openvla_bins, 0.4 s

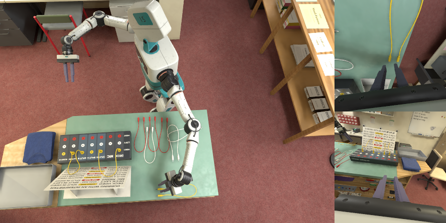R -653 -209 1474, 2 99 13, -100 2 -3, 26. L -35 471 1357, -50 46 73, 32 88 -34, 29. Base. Camera 1507, 2 -37 -93

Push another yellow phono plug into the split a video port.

128 128 128 128 128 128 52 124 143 163 127 130 129 57 128 128 128
